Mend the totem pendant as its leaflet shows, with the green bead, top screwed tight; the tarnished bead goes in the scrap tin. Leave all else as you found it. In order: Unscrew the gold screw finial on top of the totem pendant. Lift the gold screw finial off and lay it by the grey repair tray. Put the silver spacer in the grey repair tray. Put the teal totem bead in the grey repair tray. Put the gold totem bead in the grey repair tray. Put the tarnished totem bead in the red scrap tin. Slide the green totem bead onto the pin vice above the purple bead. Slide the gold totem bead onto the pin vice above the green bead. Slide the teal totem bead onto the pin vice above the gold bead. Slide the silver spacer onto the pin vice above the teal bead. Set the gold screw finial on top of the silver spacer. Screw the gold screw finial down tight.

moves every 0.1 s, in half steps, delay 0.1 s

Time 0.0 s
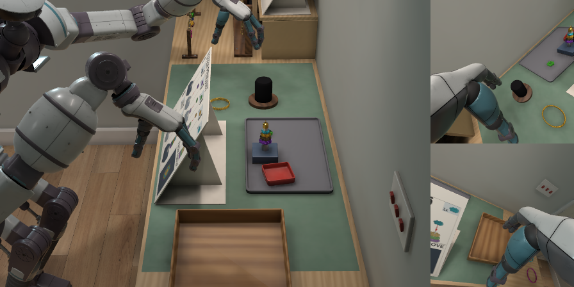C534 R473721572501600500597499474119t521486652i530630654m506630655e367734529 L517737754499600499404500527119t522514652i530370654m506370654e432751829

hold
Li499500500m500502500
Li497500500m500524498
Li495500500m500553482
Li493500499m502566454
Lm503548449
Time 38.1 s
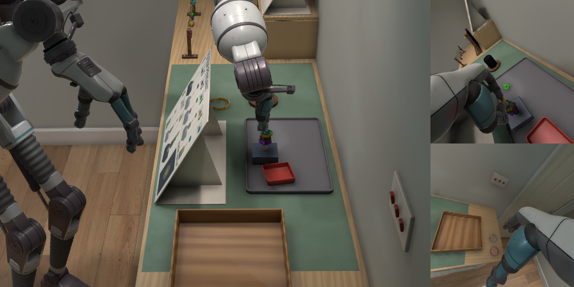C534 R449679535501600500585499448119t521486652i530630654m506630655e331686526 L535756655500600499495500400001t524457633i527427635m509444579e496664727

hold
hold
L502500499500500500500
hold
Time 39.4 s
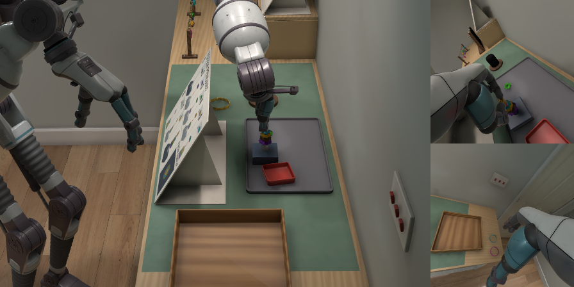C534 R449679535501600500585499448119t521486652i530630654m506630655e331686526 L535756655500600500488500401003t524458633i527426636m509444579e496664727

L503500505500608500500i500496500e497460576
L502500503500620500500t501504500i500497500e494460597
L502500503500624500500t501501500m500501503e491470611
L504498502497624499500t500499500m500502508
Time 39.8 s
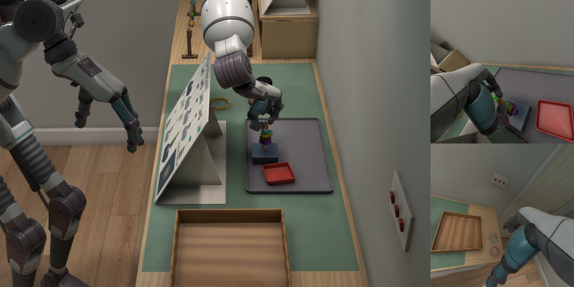C534 R449679535501600500585499448119t521486652i530630654m506630655e331686526 L536756655500600501427500432009t524462633i527422636m509444579e495657740

L503500501497624499500m500502509e481490625
L503500501497618499500m500501509
L503498498498612501500m500500506e476500603
L503500501497600502500
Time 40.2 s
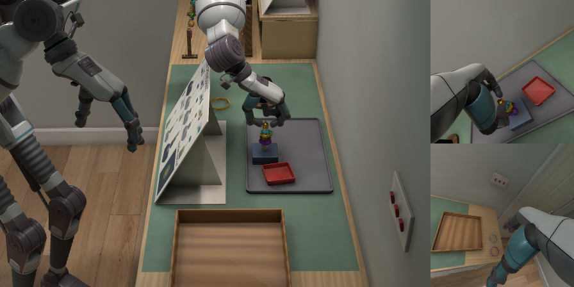C534 R449678535501600500585499448119t521486652i530630654m506630655e330686526 L537756655500600502402500521007t524461633i527422636m509446590e491655767

Re500500500 L503498498497590502500e483490554
L502502499497578502500e487478528
L503498498496564500500m500500501
L503498498497554502500
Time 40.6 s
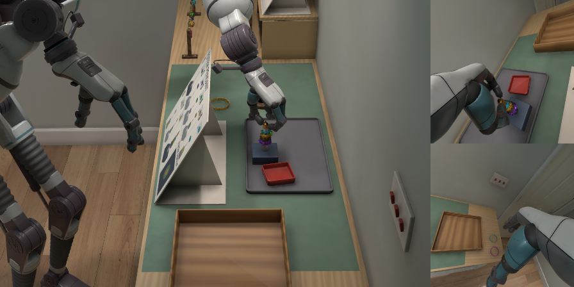C534 R449678535501600500585499448119t521486652i530630654m506630655e331686526 L537756655501600502432499573007t524461633i527422636m509446592e488652773

L503500498497550502500
L503500498497548502500e503546519
Re500502500 L502500499498548501500e504582528
L503500501498552501500e505592523
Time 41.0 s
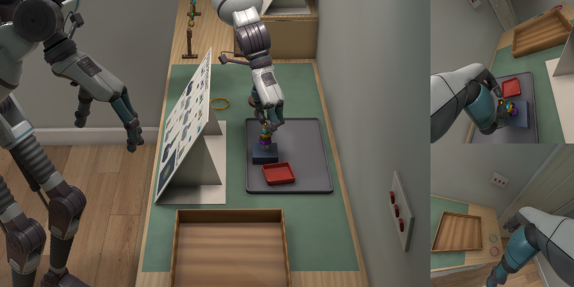C534 R449678535501600500585499448119t521486652i530630654m506630655e330686526 L537756654501600501462500592007t524462633i527422636m509446593e489659777

L502502499499556503500
L502500499499560503500
L500500496501566502500
L498500497501576502500e518544450
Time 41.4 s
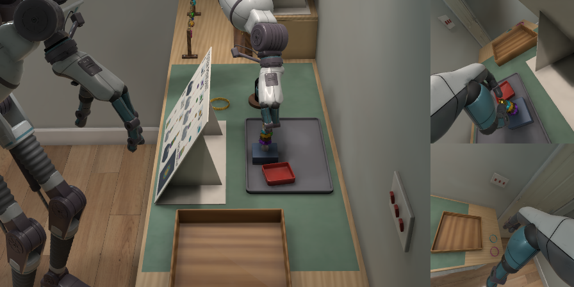C534 R449678535501600500585499448119t521486652i530630654m506630655e331686526 L537756654501600500501500600007t524461633i527422636m509446593e490672775

L498500497501584502500
L498500497499596503500e523532411
L497502495502610503500
L495502496504620502500e522516364
